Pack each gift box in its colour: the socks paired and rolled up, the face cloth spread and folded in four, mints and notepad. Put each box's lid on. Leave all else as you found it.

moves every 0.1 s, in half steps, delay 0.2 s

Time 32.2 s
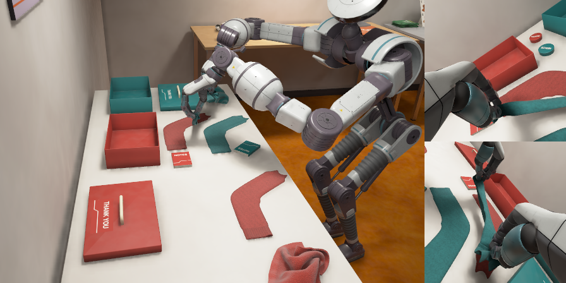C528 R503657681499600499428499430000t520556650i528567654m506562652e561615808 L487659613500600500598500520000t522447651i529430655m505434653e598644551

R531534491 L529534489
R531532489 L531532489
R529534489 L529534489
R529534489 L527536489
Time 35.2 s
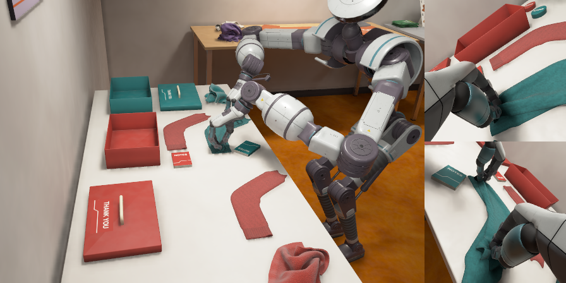C528 R533687671498600499428498430000t520556650i528567654m506562652e560626805 L514688603500600500598500520000t522447651i529430655m505434653e626660535

hold
R500502500 L500502498
R500504500 L500504498
L500504500
hold
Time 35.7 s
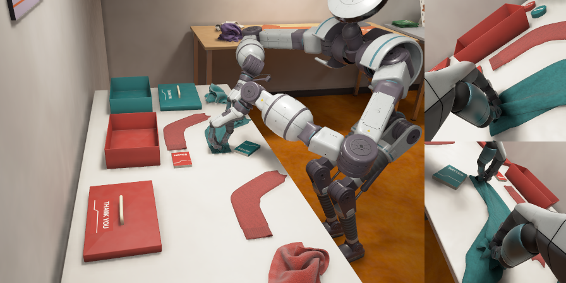C528 R533687671498600499428498430000t520556650i528567654m506562652e560627805 L514689603500600500598500520000t522447651i529430655m505434653e626660535

hold
hold
R498504500 L500502500
R498506500 L500504500
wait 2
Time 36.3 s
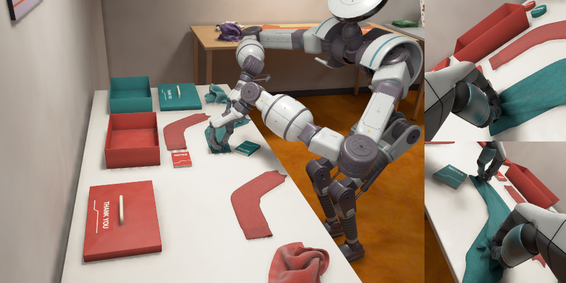C528 R533688671498600499428498430000t520556650i528567654m506562652e561627805 L514689603500600500598500520000t522447651i529430655m505434653e626660535

R500504500
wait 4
L500504500
L500506500
hold
hold
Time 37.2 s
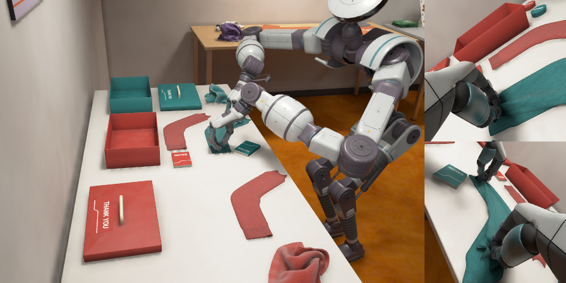C528 R533688671498600499428498430000t520556650i528567654m506562652e561627805 L514689603500600500598500520000t522447651i529430655m505434653e626660535

Rt504518493i501483493m500497499 Lt503480492i500518493m501506497
R500502500t503507497i501490496m500501500 L500502500t501491497i500510496m501501499
Rt501493502i501501499m500507502 L500500500t500504501i500502499m500497501
R500500500t501491503i500502500 Lt500508502i500499500m500496501
R502500502t500487503i500506501m500510503 Lt500512502i500496500m500493501
R502500504i500504501 Lt500509502i501497500m500496501
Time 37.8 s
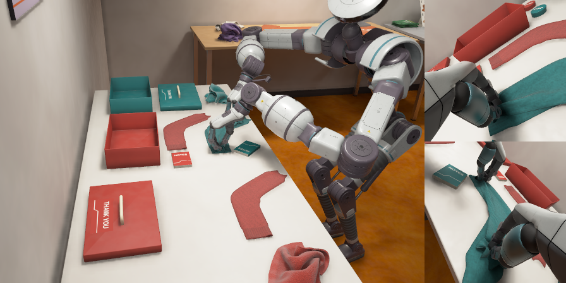C528 R533688671498600499428498430000t521555651i530567654m506564652e561627805 L514689603500600500598500520000t522448651i530430655m506432653e626660535

R504502504t500488501i499508500m500510501 Lt500510501i501494500m500493501
R504502504t500493501i499504500m500505501 Lm500496501
R504502504t501492500i500506500m500507501 Lt500509500i500493500m500492500
R505502506i500505500 Lt500505500i500495501m500495500
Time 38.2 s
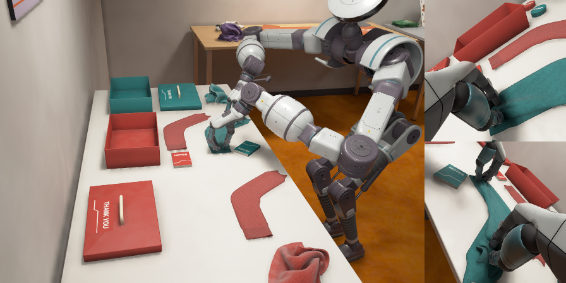C528 R534688672498600499428498430014t521541654i530574654m506575654e561627806 L514689603500600500598500520015t521460654i530426654m506426654e626660535

R505502506t500492499i500508500m500508500 Lt500506500i499493501m500492500
R504502504t500494500i500505500m500505500 Lt500505500i499494501m500494501
R504502504t500492500i500507500m500507500 Lt500507499i500491500m500491500
R504502504t500493500i500507500m500507500 Lt500501500m500494500
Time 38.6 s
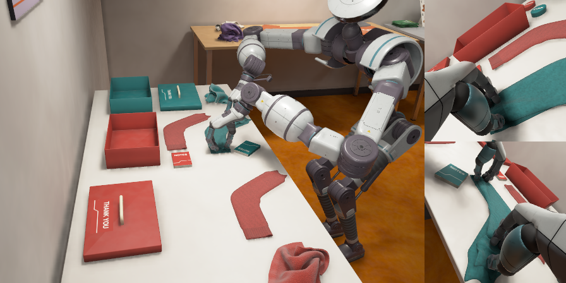C528 R535688673498600499428498430024t522535653i529580654m506580655e562627807 L514689603500600500598500520026t521466653i530420655m506420654e626660535

R504500504t500490499i500510499m500510499 Lt500501500i500492499m500493500
R505500506 Lt500501500i500493499m500494500
R505502506t500491500i501508500m499508500 Lt500502500i500494500m500494500
R504502504t500497501i500504501m500503501
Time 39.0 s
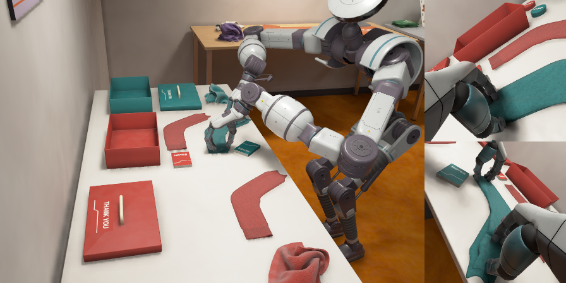C528 R536688674498600499428498430041t522527653i529588654m506589654e563627808 L514689603500600500598500520039t521471653i530412654m506411654e626660535

R502500502t500500501i500501501m500500501 Lt500498500i500496500m500497500
R500498500t500506500m500499500 L500498500t501492499i500503500m500503500
R500488500t500510499i500496500m500498499 L500486500t501485497i500509499m500506499
R500478500t501514498i500493499m500496499 L498472500t500503500i500502500m500502500
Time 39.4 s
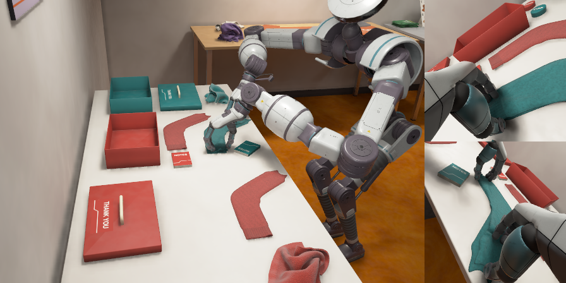C528 R537688674498600499428498430054t521520653i530595654m506595655e564627809 L514689603500600500598500520046t521472653i530406654m506406654e626660535

R500472500t501509499e498482500 L500466500i500502501m500503501e491480495
R500472500t500493501i500502500m500500501 L500466500i500500501m500501501
R500470500 L500466500
R500474500 L500468500
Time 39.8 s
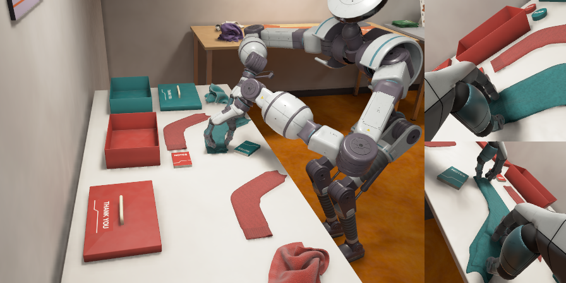C528 R537684674498600499428498430036t522533652i530588654m506591654e563625809 L514685603500600500598500520039t522469653i530410654m506409654e625658534

R500484500m500501500 L500480500
hold
L500500500
hold
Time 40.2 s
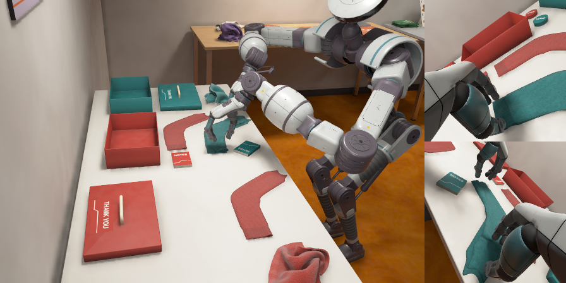C528 R537678674498600499428498430049t522523653i530593654m506593655e563622809 L514678603500600500598500520041t521473653i530411655m506411655e624655534

Rt500502500i500499500m500498500 L500500500500502500500
R502504500t500503500m500499500 L510498503500514500500
R504508500500502500500t500508499i500497500m500498499 L523494506500526500500
R504510500t500502500i500498500m500497500 L529492507500530500500
R504510500t500502500i500499500m500499500 L529492507502530500500
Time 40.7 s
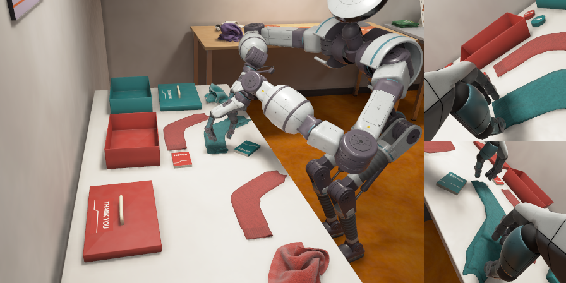C528 R537679674498600499428498431047t522525653i530592654m506592655e563623809 L516678604500600500599500513041t521473653i530411655m506411655e626655532

R504510502500502500500t501509498i500494499m500496499 L527494508502532500500
R504508502t500501500i500498500m500498500 L527494508500532500500e524486480
R504508500t500501500i500497500m500496500 L527492508500532500500e522484482
R504510500500502500500t499499501i500501501m500500501 L527492508502530500500e523488484
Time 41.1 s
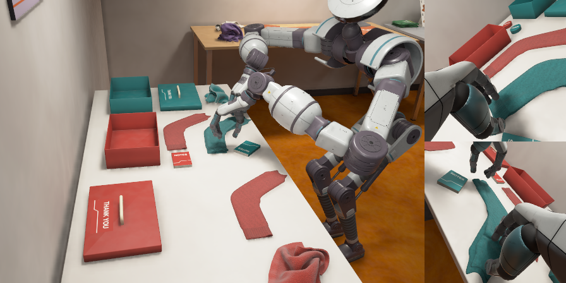C528 R538681675498600499427498432036t522532652i530587654m506588654e563624809 L522676605500600500599500489041t521473653i530411655m506411655e632653528

R504510500t500510498i500494499m500498499 L527494508502530498500
R506510501t500500501i500499500m500498500 L527494508500532498500
R506510501500502500500t500501500i500496500m500495500 L527492508500532500500
R504510502t500499501 L527492508502530500500
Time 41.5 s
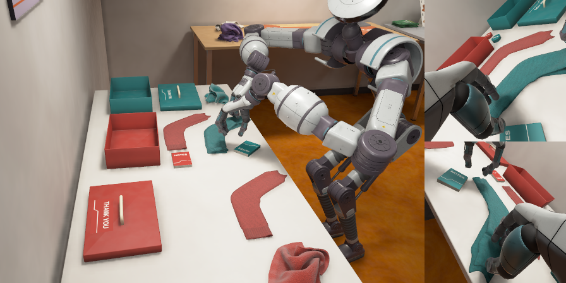C528 R538683674498600499426498432033t522533653i530586654m506587654e563625809 L527675607500600500595500469041t521473653i530411655m506411655e635651525

R502510500i500497500 L527492508502530498500
R500510500t500504500 L527492508500532498500
R500510500t500499500i500500501 L527494508500532500500
R500508500t500501500i500499500m500499500 L525496508500528500500
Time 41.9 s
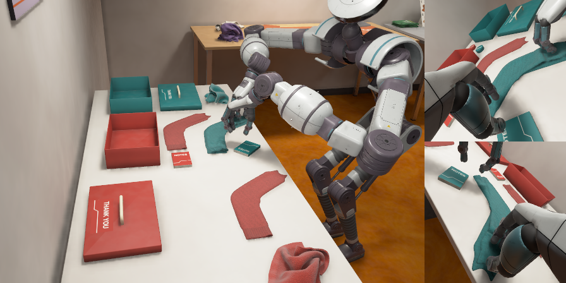C528 R539685675498600499426498433027t522535653i530582654m506582654e563626809 L533673609500600500585500448041t521473653i530411655m506411655e639650523

Rt500507498i500495499m500497499 L514498505500518498500
Rt500499500i500499500m500499500 L504498502
Rm500501500
hold
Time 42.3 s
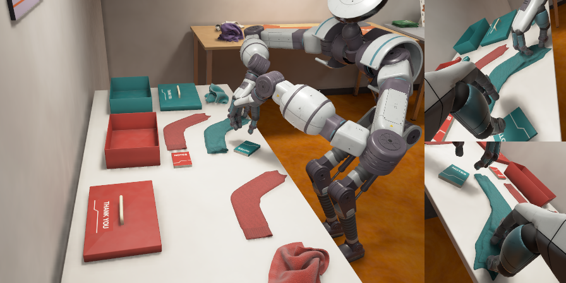C528 R539687675498600499426498433023t522537653i530580654m506581654e563627809 L538672610499600500573500432041t521473653i530411655m506411655e640649522

hold
hold
R500504500
R500508500
R500508500
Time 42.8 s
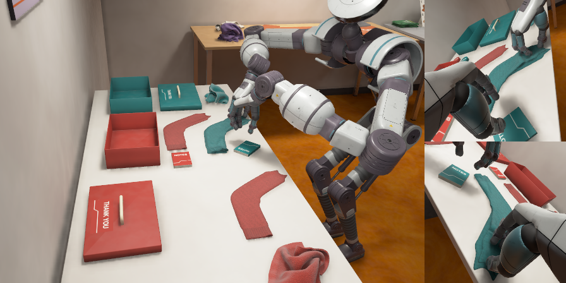C528 R539687675498600499426498433026t522535653i530581655m506582654e564627809 L538672610500600500573500432041t521473653i530411655m506411655e640649523

R500506500
hold
R500504500m500500501
hold
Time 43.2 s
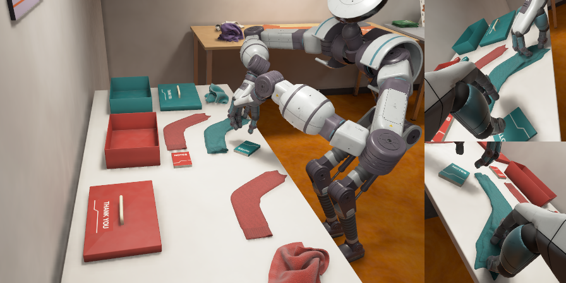C528 R539688675498600499426498433026t522535653i529581655m506582654e564627809 L538672610500600500573500432041t521473653i530411655m506411655e640649523

hold
Ri501501500
hold
Ri501502500
Rt500501500i500499500m500498500
Rm500499500
R498504498t500507499i499496499m500498499
R498504496t501512497i499493498m500496498
R498504498t501513497i500492498m500496499
R498502498
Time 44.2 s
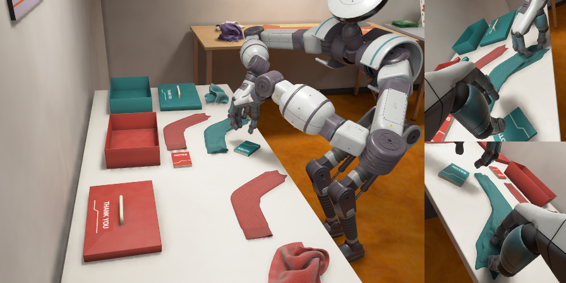C528 R539688674498600498426498433020t522538652i530578654m506579654e564627809 L538672610500600500573500432041t521473653i530411655m506411655e640649523

R496502498m500498500
R496502498t500503500i500497500m500498500
R498502496m500498500
R498502496t500503499i500497500m500498500e493492493
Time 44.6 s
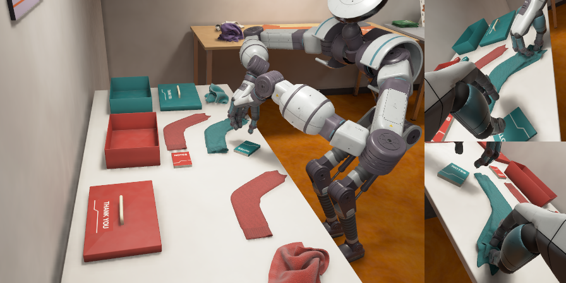C528 R538688674498600499426498433005t523548650i530572652m506575653e563628808 L538672610500600500573500432041t521473653i530411655m506411655e640649523

R496502496t500504499i500497499m500497500e496494498
Rt500505499i500497499
R498502498m500498500
Ri500496499m500498500
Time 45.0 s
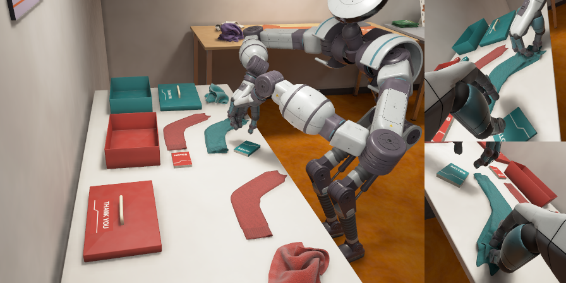C528 R538688673498600499426498433002t522549650i530570652m506572653e562627807 L538672610500600500573500432041t521473653i530411655m506411655e640649523

Rt500505498
hold
Rt500506498i499495499m500499500
hold
Rm500499500
Rm500498500
R500502500
Rt501507498
Ri500495498
hold
R500500500502500498500
R496494498505500493500
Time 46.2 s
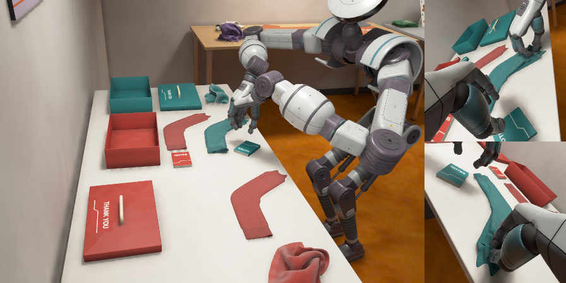C528 R538688673498600499426498433000t522549651i529569653m506569653e562627807 L538672610500600500573500432041t521473653i530411655m506411655e640649523

R493488495509500491500t501507498
R491482493511500489500
R491480493513500487500
R493480493513500487500m500499500
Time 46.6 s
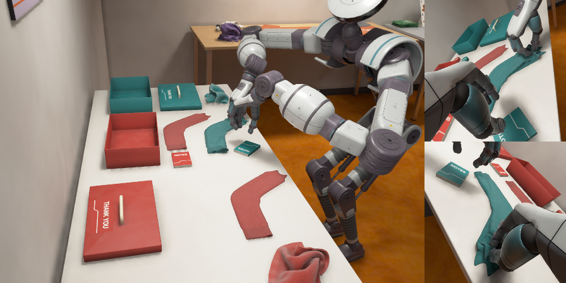C528 R537686672505600504426506433000t522550651i529570653m506568653e559625803 L538672610500600500573500432041t521473653i530411655m506411655e640649523

R493482495511500489500t501507498i500494499
R496488496507500493500
Ri500493498
Rt501508498m500498500
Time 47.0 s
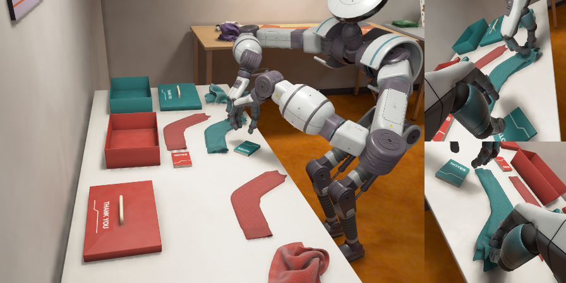C528 R536682671512599511427517434000t522550651i530570654m506568653e555623799 L538672610500600500573500432041t521473653i530411655m506411655e640649523

Ri500493497
Rm500498499
Rt501509497i500492497
hold
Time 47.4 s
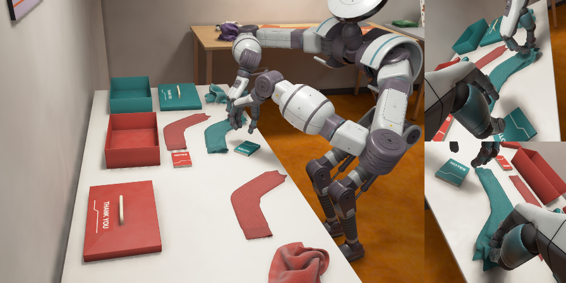C528 R536682672513598512427518434000t522551652i530570654m506567653e554623798 L538672610500600500573500432041t521473653i530411655m506411655e640649523

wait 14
R493494495505500493500
R487486489509500489500
R482484484513500487500
R482484484513500485500e470480457
R485484485513500487500
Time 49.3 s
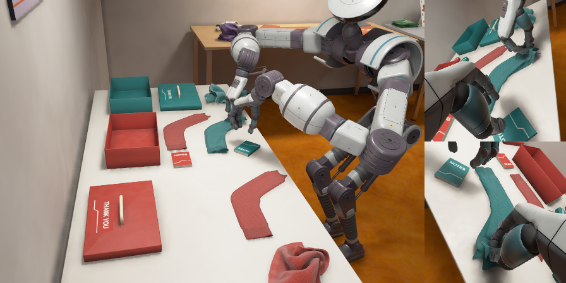C528 R535681671517597515428523435000t522551651i530570654m506566653e552622795 L538672610500600500573500432041t521473653i530411655m506411655e640649523

R485484487513500487500
R483492486511500487500
R480500484511500489500
R482504482511500489500
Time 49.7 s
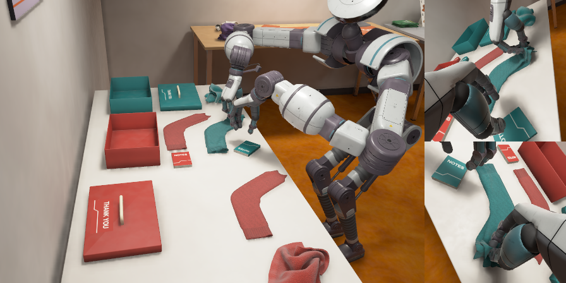C528 R532677668527593524431536438000t522551651i530570654m506566653e546619786 L538672610500600500573500432041t521473653i530411655m506411655e640649523

R482502482511500489500
R480502484511500489500
R480502484509500491500
R484508483507500493500
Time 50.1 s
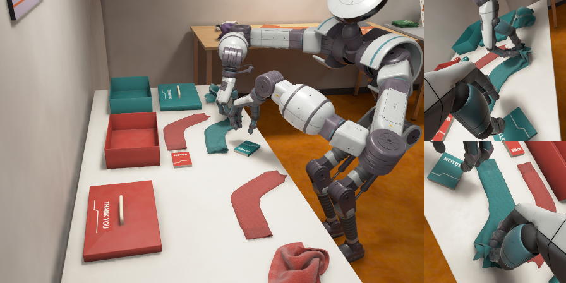C528 R528677664535588532435547441000t522551652i530570654m506566653e541618777 L538672610500600500573500432041t521473653i530411655m506411655e640649523

R487512487506500495500
R487516487504500496500
R485516489504500496500
R487516487504500496500
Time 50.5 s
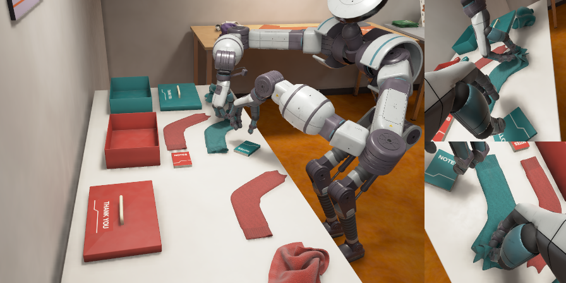C528 R525679661541584537438555444000t522551652i530570654m506566653e538619769 L538672610500600500573500432041t521473653i530411655m506411655e640649523

R489514487504500498500
R491508493
R498504498e497492494
R500500502500500500500e500494502
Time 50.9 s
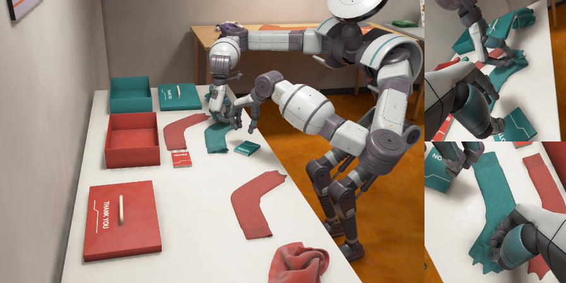C528 R522682659543581539440558446000t522551652i530570654m506566653e536621764 L538672610500600500573500432041t521473653i530411655m506411655e640649523

Re500498500
hold
hold
R498504498
